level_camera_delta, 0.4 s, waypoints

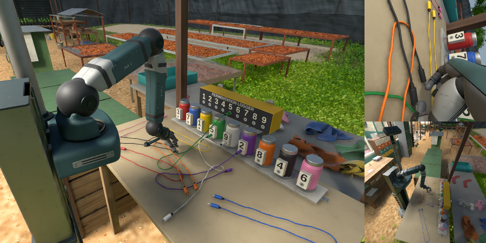R -27 656 967, 50 87 -1, 4 -1 100, 14, tips 17 26 106, 17 67 108, 6 44 74. Base. Camera 1540, 0 46 89, 100 0 0

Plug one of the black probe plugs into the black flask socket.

R500524501500500500492t501507498i501493497m500500498
